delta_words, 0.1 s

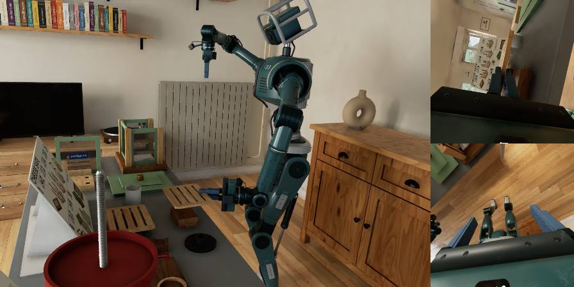R -37 134 1751, 0 100 0, -1 0 100, 110. L -19 509 1134, -100 1 6, 1 100 0, 8. Base. Camera 593, 2 27 96, 100 -6 0

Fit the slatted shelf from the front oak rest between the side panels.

R right 0 L left 3 up 9 away 53 tipaway 0 close 7 B500500500
